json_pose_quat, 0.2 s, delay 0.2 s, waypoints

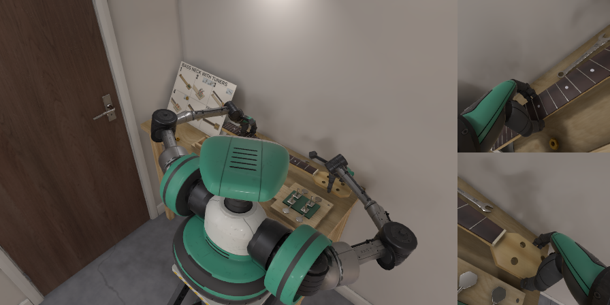R 592 -65 934, 0 0 -100, 100 0 0, 74, tips 15 3 125, 24 92 125, 6 92 125, -10 41 58, -21 41 53. L 593 410 941, -1 1 -100, -100 1 1, 46, tips 15 -16 124, 24 -77 125, 6 -77 125, -10 -43 56, -22 -41 51. Base. Camera -373 -349 1890, 56 51 -65, 67 -74 0
{"right": {"position": [0.592, -0.065, 0.934], "rotation": [0.001, 0.706, 0.708, 0.001], "gripper": 0.074, "thumb": [0.015, 0.003, 0.125], "index": [0.024, 0.092, 0.125], "middle": [0.006, 0.092, 0.125], "ring": [-0.010, 0.041, 0.058], "little": [-0.021, 0.041, 0.053]}, "left": {"position": [0.593, 0.410, 0.941], "rotation": [0.001, 0.704, -0.710, -0.005], "gripper": 0.046, "thumb": [0.015, -0.016, 0.124], "index": [0.024, -0.077, 0.125], "middle": [0.006, -0.077, 0.125], "ring": [-0.010, -0.043, 0.056], "little": [-0.022, -0.041, 0.051]}, "base": [0.000, 0.000, 0.000]}

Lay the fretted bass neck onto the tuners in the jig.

{"right": {"position": [0.517, -0.056, 0.958], "rotation": [-0.001, 0.706, 0.709, 0.004], "gripper": 0.059, "thumb": [0.017, 0.040, 0.119], "index": [0.023, 0.073, 0.125], "middle": [0.006, 0.072, 0.122], "ring": [-0.011, 0.043, 0.056], "little": [-0.021, 0.041, 0.051]}, "left": {"position": [0.518, 0.418, 0.967], "rotation": [0.001, 0.703, -0.712, -0.005], "gripper": 0.032, "thumb": [0.017, -0.052, 0.114], "index": [0.022, -0.057, 0.121], "middle": [0.005, -0.060, 0.120], "little": [-0.021, -0.041, 0.051]}}
